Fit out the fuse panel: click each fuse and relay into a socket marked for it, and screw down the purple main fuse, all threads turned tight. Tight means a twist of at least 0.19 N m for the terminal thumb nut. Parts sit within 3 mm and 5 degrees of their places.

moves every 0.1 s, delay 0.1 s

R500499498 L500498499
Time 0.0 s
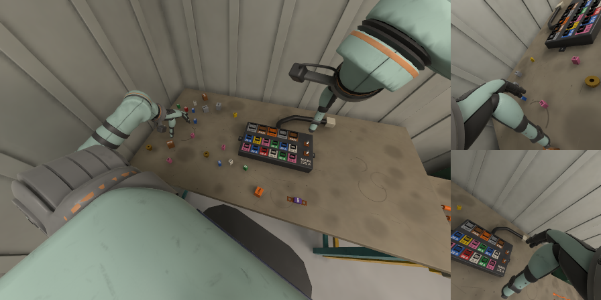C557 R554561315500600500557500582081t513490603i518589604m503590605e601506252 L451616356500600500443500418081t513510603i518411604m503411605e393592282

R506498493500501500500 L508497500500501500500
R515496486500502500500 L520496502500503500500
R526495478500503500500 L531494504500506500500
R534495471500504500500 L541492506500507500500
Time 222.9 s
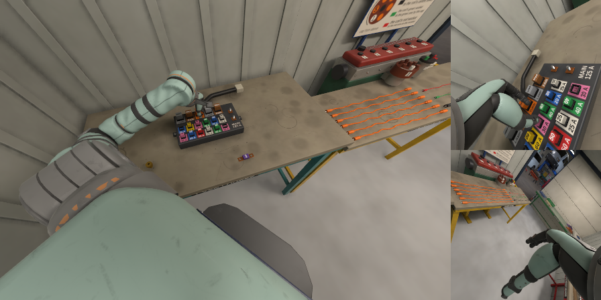C557 R646548234500600500586500550081t513490603i518589604m503590605e595506155 L473606366500600500492500400013t512479605i513442605m506464562e406585314

R499488498e492479503 L499488499e489466506
R499480498e490468504 L499481499e487447508
R498478499e492466504 L499478499e489442508
R499481499e495469504 L499480499e492447506
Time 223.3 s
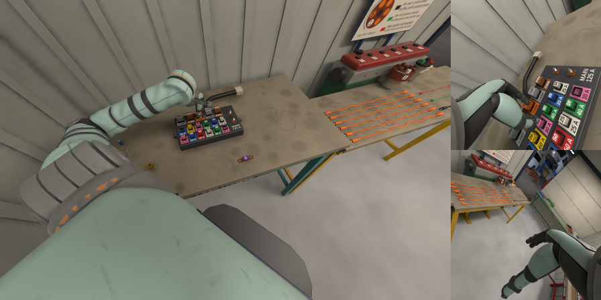C557 R647547235500600500586500550081t513490603i518589604m503590605e593502157 L474605367500600500492500400013t512479605i513442605m506464562e402576317

R500488500e497477504 L499487500e495456505
Re497488503 L500495500e497470504
Le500487503
hold
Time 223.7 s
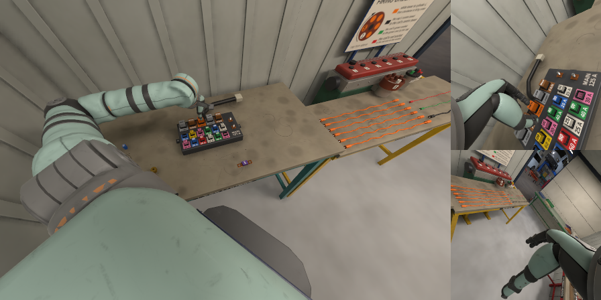C556 R648549237500600500586500550081t513490603i518589604m503590605e592498161 L475607369500600500492500400013t512479605i513442605m506464562e402564322

hold
hold
B501499502
B506493511
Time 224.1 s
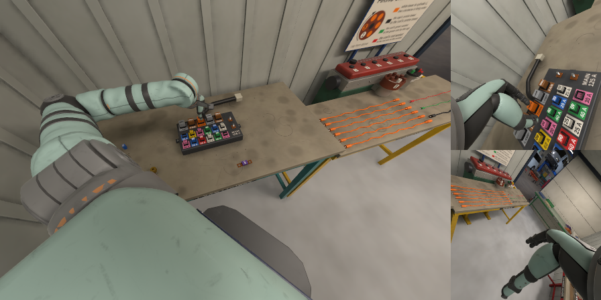C556 R648549237500600500586500550081t513490603i518589604m503590605e592498160 L475606368500600500492500400013t512479605i513442605m506464562e401562322

B514484526
B523476542
B530469555
B534464562
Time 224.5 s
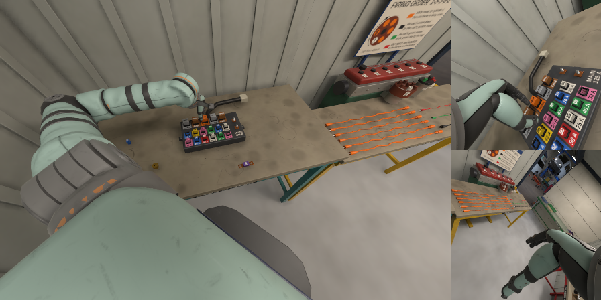C556 R649548237501600500587499550081t513490603i518589604m503590605e596498161 L476606368501600500492500400013t512479605i513442605m506464562e405563323

B536462566
B536463566
B533467560
B527472550
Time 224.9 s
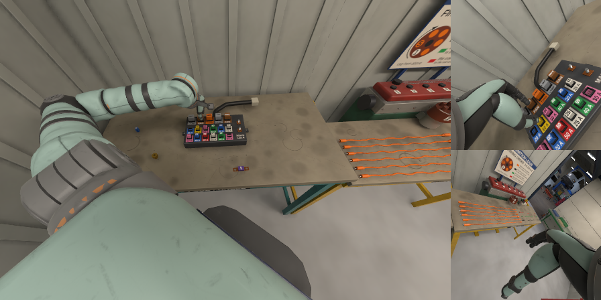C556 R648550237500600500586500550081t513490603i518589604m503590605e590498161 L474606369500600500492500400013t512479605i513442605m506464562e400563323

B520479538
B512487523
hold
hold
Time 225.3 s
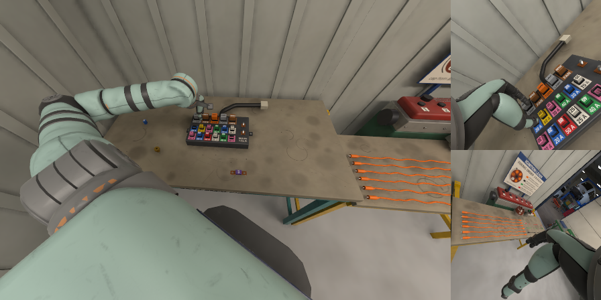C556 R647550237500600500586501550081t513490603i518589604m503590605e589498159 L474606368500600500492500400013t512479605i513442605m506464562e399562321

hold
hold
hold
hold
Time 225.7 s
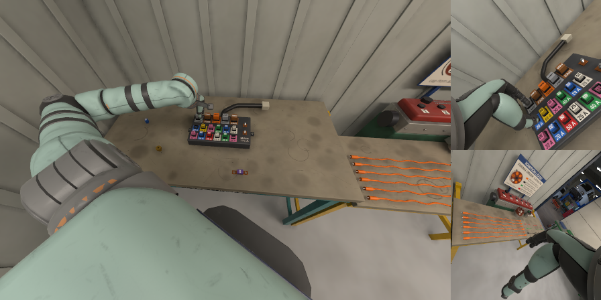C556 R648548237500600500587500550081t513490603i518589604m503590605e593498161 L475606368501600500492500400013t512479605i513442605m506464562e402562322

hold
hold
hold
hold
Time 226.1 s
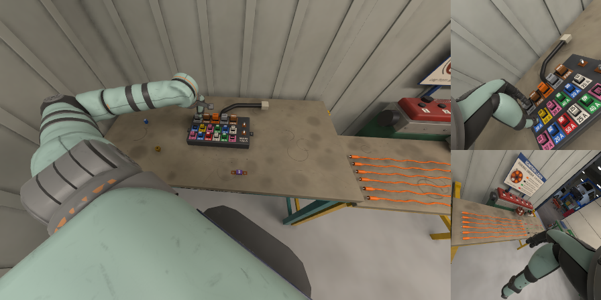C556 R648549237500600500586500550081t513490603i518589604m503590605e591498160 L475606368500600500492500400013t512479605i513442605m506464562e401563322

L488503503500494500500t500504500i500496500
L479508507500487500500t500505500i500495500
L474511509500484500500
L471512510500483500500
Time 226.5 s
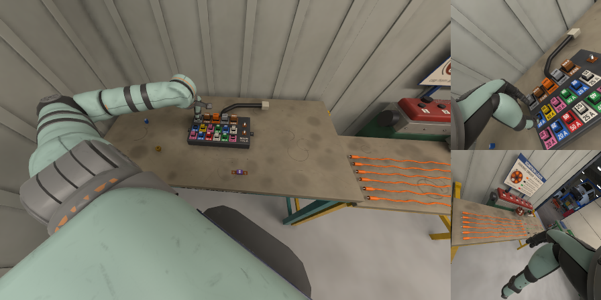C556 R648549237500600500586500550081t513490603i518589604m503590605e592498160 L470608370501600500501500400018t512482605i513439605m506464562e400562321

L470512510500482500500
L470511510501482501500
L470512510501482501500
L470512510500482500500
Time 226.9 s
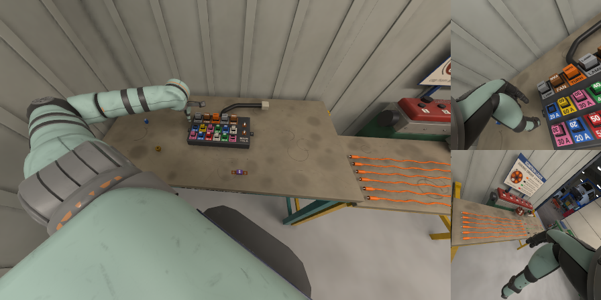C556 R648549237500600500586500550081t513490603i518589604m503590605e592498160 L457614375501600500528500404021t512484605i513437605m506464562e397561318

L470512509500483500500
L470511509500483501500
L470510510500482501500
L469509511500482501500
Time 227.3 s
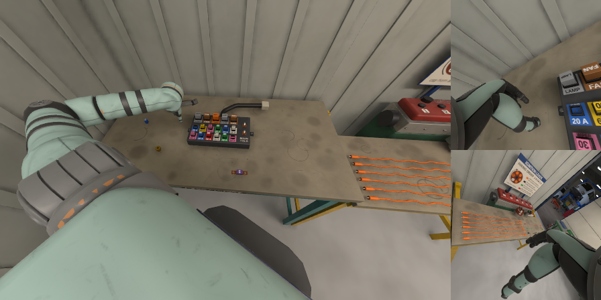C556 R648549237500600500586500550081t513490603i518589604m503590605e592498160 L444620379501600500553500415021t512484605i513437605m506464562e396562316

L469508511500482500500
L469507510501482500500
L469506510501483501500
L469506510500483501500
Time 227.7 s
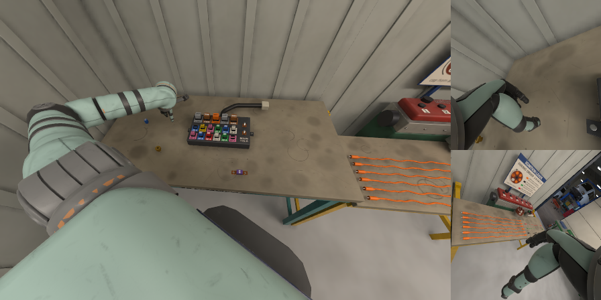C556 R648549237500600500586500550081t513490603i518589604m503590605e592498160 L430625384501600500575499433021t512484605i513437605m506464562e396564316

L469506510500482500500
L469506510500482500500
L469506511500483501500
L469507511501483501500
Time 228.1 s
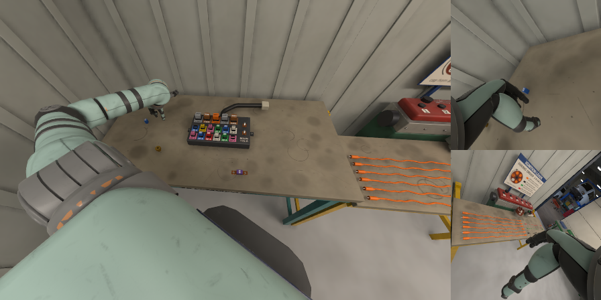C556 R648549237500600500586500550081t513490603i518589604m503590605e592498160 L416628389501600500590499456021t512484605i513437605m506464562e398567317

L469506510501482501500
L469506510500482501500
L469506511500483501500
L470506511501483501500
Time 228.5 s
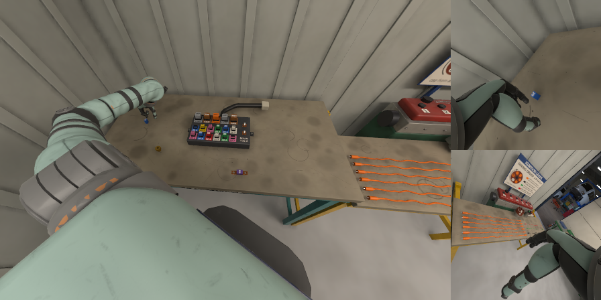C556 R648549237500600500586500550081t513490603i518589604m503590605e592498160 L402632394500600500598499483021t512484605i513437605m506464562e403571320

L475504509501486501500
L481503506501489501500
L489501503
L497498500500499500500
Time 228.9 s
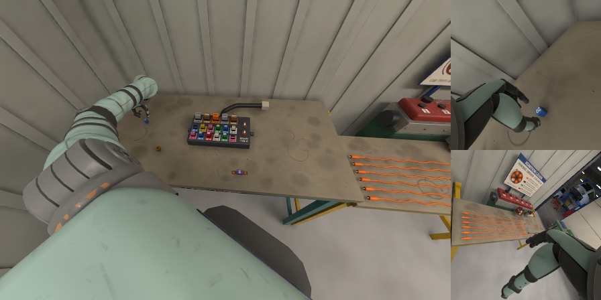C556 R648549237500600500586500550081t513490603i518589604m503590605e592498160 L390635398500600500600500505021t512484605i513437605m506464562e411574326

L500498499500500500500
hold
L500499499t500496500i500503500
L501506499500503500500t500494500i500505500
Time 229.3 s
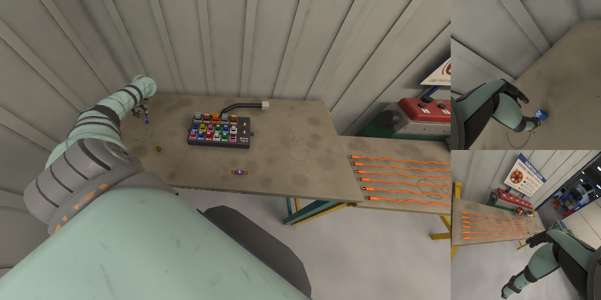C556 R648549237500600500586500550081t513490603i518589604m503590605e592498160 L389635398500600500600500506021t512484605i513437605m506464562e411574327

L502514499500505500500t500494500i500505500
L501514499501504500500t500495500i500505500
L500510499t500495500i500505500
Li500505500
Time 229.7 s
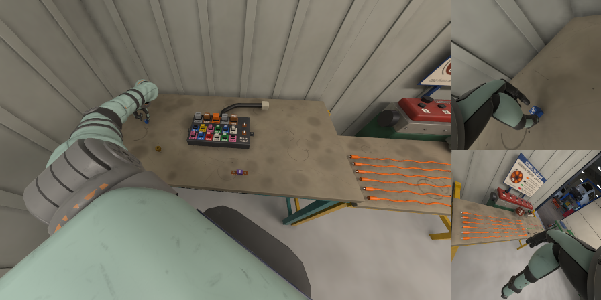C556 R648549237500600500586500550081t513490603i518589604m503590605e592498160 L390640398500600500600500501012t513478605i513442605m506464562e412576326

L500500499t500496500i500505500
Lt500496500i500505500
Lt500495500i501506500
Lt500495500i501506500
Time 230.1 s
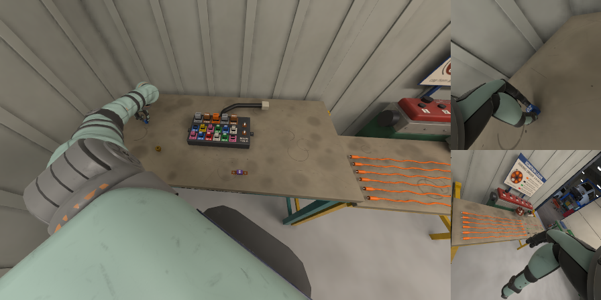C556 R648549237500600500586500550081t513490603i518589604m503590605e592498160 L390642398500600501600500501004t513473605i513448606m506464562e413577326

Lt500497499i500504499
Lt501492497i501508497m500500499
Lt501487495i502512495m500500497
Lt501486495i502513495
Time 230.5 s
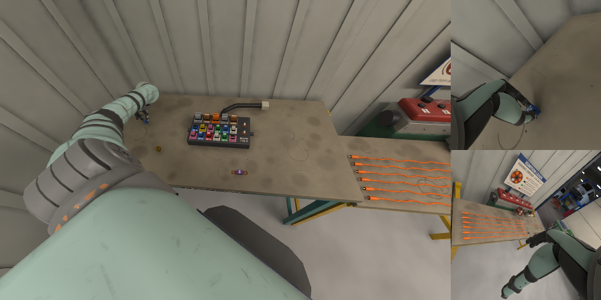C556 R648549237500600500586500550081t513490603i518589604m503590605e592498160 L390642398500600501600500501002t513472605i513451606m506464562e412577326

L500497499t501486495i502514495m500500497
L500489499m500500497
L501481499
L502474498500503500500m500500497
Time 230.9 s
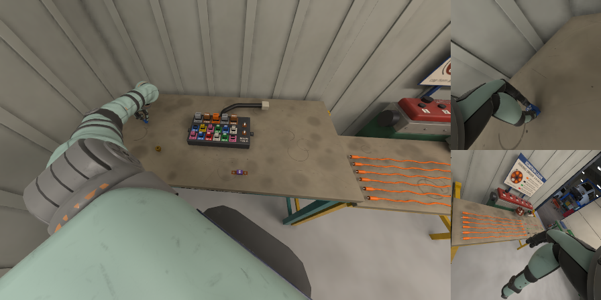C556 R648549237500600500586500550081t513490603i518589604m503590605e592498160 L390640398500600500600500501001t512471604i513451606m506463558e412576326

L504470498500508500500
L511473496500512500500
L518478494500516500500t502486495m500500498
L523485493500518500500
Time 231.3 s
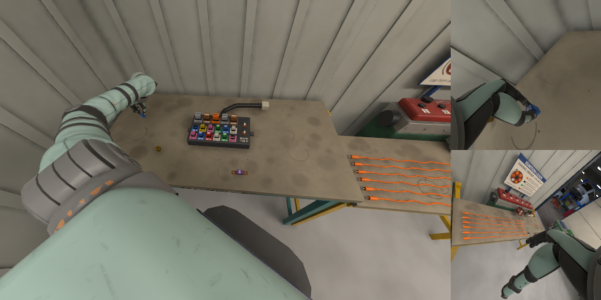C556 R648549237500600500586500550081t513490603i518589604m503590605e592498160 L393630398500600501599500490001t512471604i513451606m506463556e404570322

L527491492499518500500
L528494491499517500500m500499498
L528495492500517499500
L527496492500517499500
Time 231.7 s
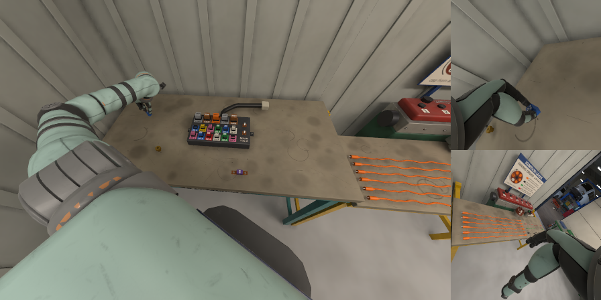C556 R648549237500600500586500550081t513490603i518589604m503590605e592498160 L404625395499600500593501463001t513470604i513451606m506463554e398565318

L527495492500518499500
L527495492500518499500
L527495492499517500500
L527495492499517500500
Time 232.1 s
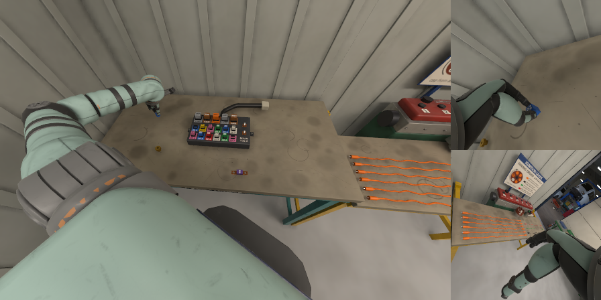C556 R648549237500600500586500550081t513490603i518589604m503590605e592498160 L416624391500600501579501439001t513470604i513451606m506462553e395562315

L528495492500518499500
L527495492500517499500
L527495492500517499500
L527496492500518500500
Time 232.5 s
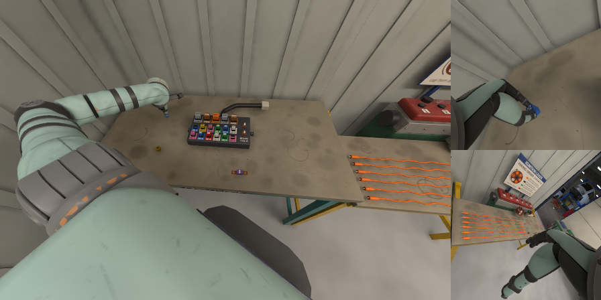C556 R648549237500600500586500550081t513490603i518589604m503590605e592498160 L429622388500600500560500420001t513470604i513451606m506462553e394561314

L527496492500518500500
L527497492500517499500
L527498492500517499500
L528498492500518500500
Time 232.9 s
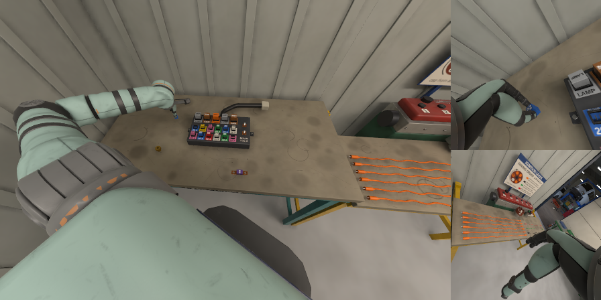C556 R648549237500600500586500550081t513490603i518589604m503590605e592498160 L441621385500600501536501407001t513470604i513451606m506462553e394561314

L528498493500518500500
L527500493500517499500
L526503492499517499500
L523505493500515499500
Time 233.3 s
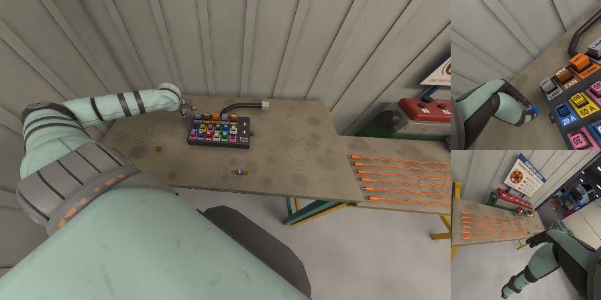C556 R648549237500600500586500550081t513490603i518589604m503590605e592498160 L453621382500600501510501400001t513470604i513451606m506462553e396563315

L517507495500512499500
L509504497500507500500
L502500498500503500500
L500499499
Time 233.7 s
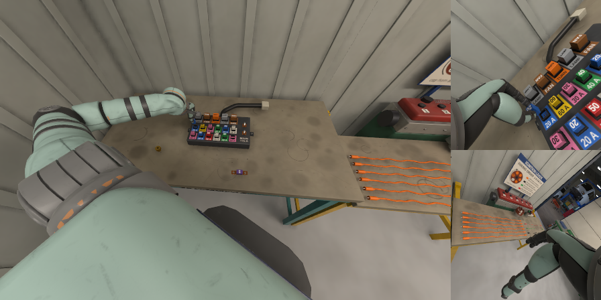C556 R648549237500600500586500550081t513490603i518589604m503590605e592498160 L461624379500600500492500400001t513470604i513451606m506462553e397566316

hold
L499499500
L499505499502499499500
L500510499503498499500
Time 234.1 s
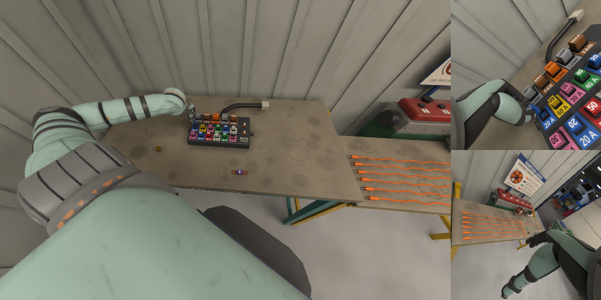C556 R648549237500600500586500550081t513490603i518589604m503590605e592498160 L461624380500600500491500400001t513470604i513451606m506462553e397566316

L500510500
L500508500
L500505499501500500500
L500504499
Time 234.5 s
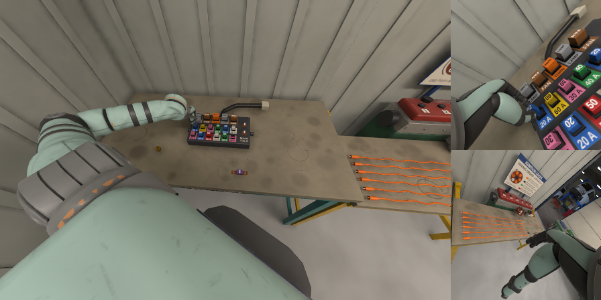C556 R648549237500600500586500550081t513490603i518589604m503590605e592498160 L461629380501600503492503400001t513470604i513451606m506462553e398571314

L500504499
L500504499
Lt503487496
hold
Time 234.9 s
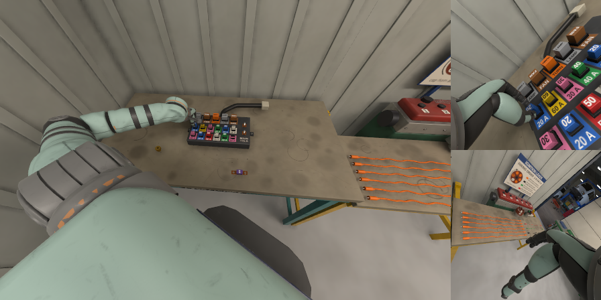C556 R648549237500600500586500550081t513490603i518589604m503590605e592498160 L461631380501600504492504400001t513470604i513451606m506462553e398572314

hold
L499502500t502484494i503518492
L499503500t504473487i506528485m500500501
L499507499t505465480i508534477
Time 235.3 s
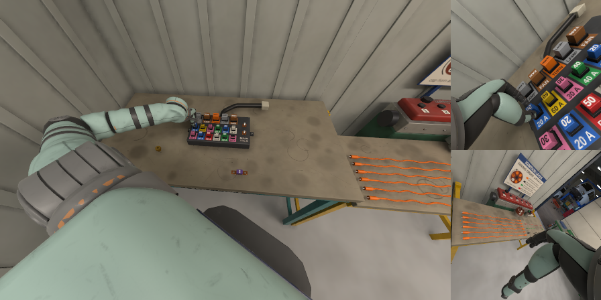C556 R648549237500600500586500550081t513490603i518589604m503590605e592498161 L461631380501600504492504400001t513470604i513451606m506462553e398572314

L499511499
L499514499i508534477
L500515500m500500499
L499514499t505466480i508534478
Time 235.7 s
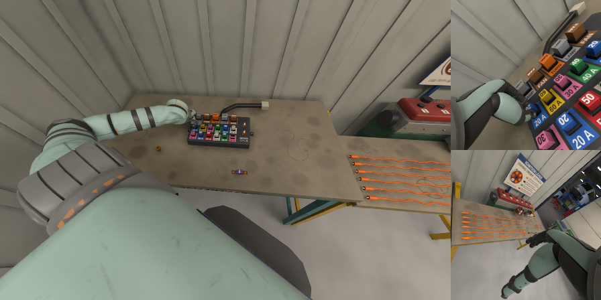C556 R648549237500600500586500550081t513490603i518589604m503590605e592498161 L461633380501600505492505400000t513469604i513451605m506462553e398574314

L499511500
L499505501
L499498501
L499497500
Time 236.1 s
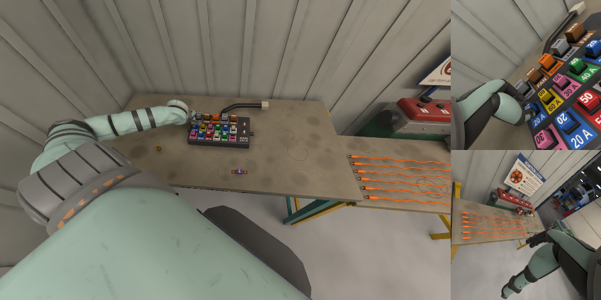C556 R648549237500600500586500550081t513490603i518589604m503590605e592498161 L461633380501600505492505400000t512468604i513451605m506462553e398574315

hold
hold
hold
Lt502481492i504519491
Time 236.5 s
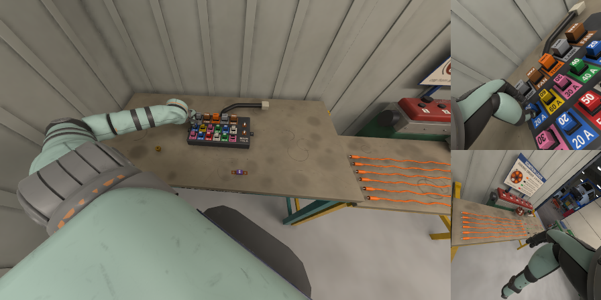C556 R648549237500600500586500550081t513490603i518589604m503590605e592498160 L461633379501600504492504400000t513469604i513451605m506462553e398574313

L499498500t500501500i500501500
Li500499500
Lt500501500i500499500
Lt500501500i500498500
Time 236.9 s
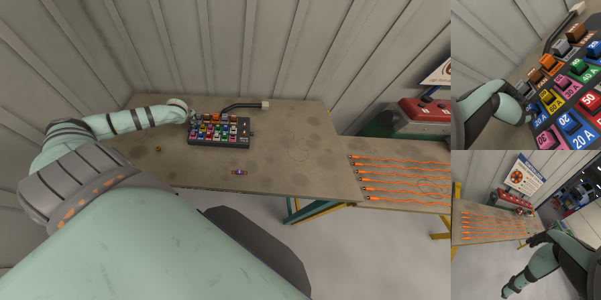C556 R648549237500600500586500550081t513490603i518589604m503590605e592498160 L461633380501600504492504400004t513472604i513449606m506462553e398574314

Lt500502500i500498500
Lt500509500i500491500m500501504
L500498499t500513500i500489500
Lt500510500i500492500m499502506
Lt500505500m499500505
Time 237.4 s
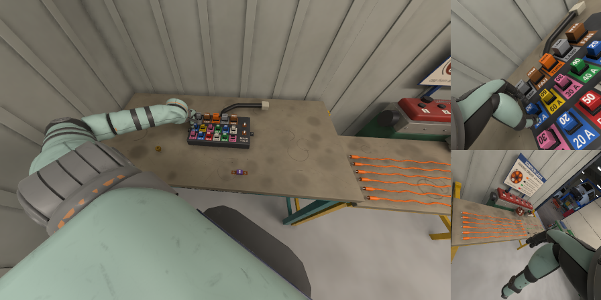C556 R648549237500600500586500550081t513490603i518589604m503590605e592498160 L461633379501600504492504400017t513481604i513439606m506463556e398573314

Lm500500505
hold
hold
hold
L500493500
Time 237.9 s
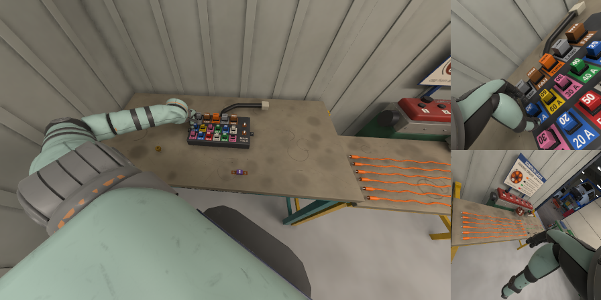C556 R648549237500600500586500550081t513490603i518589604m503590605e592498160 L461633379501600504492504400021t513484604i513438606m506464562e398573314

L500482500
L500472499
L500466499
L500472500
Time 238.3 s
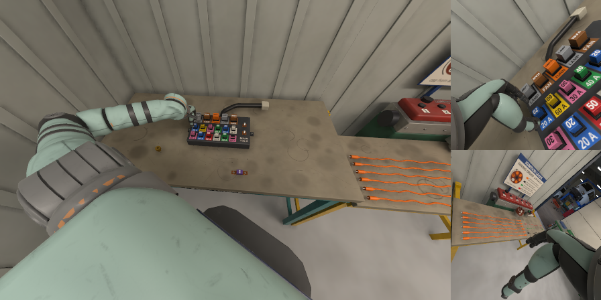C556 R648549237500600500586500550081t513490603i518589604m503590605e592498160 L461626379501600504492504400021t513484604i513438606m506464562e397569314

L500487499m499500501
hold
hold
hold
hold
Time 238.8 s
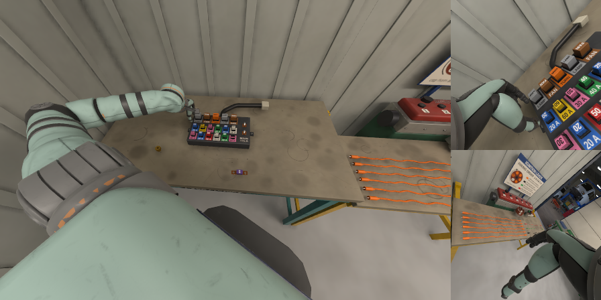C556 R648549237500600500586500550081t513490603i518589604m503590605e592498160 L461619379501600504492504400021t513484604i513438606m505464562e396563315

L500498500e500506498
Le502523493
Le504537488
Le508541487
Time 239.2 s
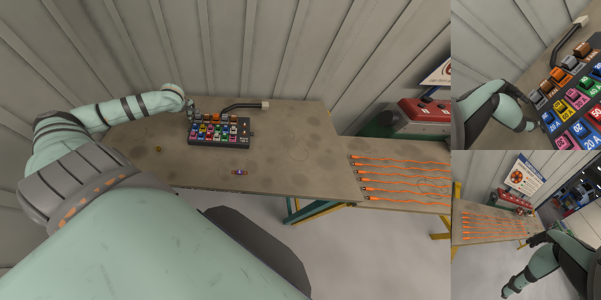C556 R648549237500600500586500550081t513490603i518589604m503590605e592498160 L461619380501600503492504400021t513484604i513438606m505464563e396568314

Le512541487
Le515540487
L500499499e512527491
Le505510497
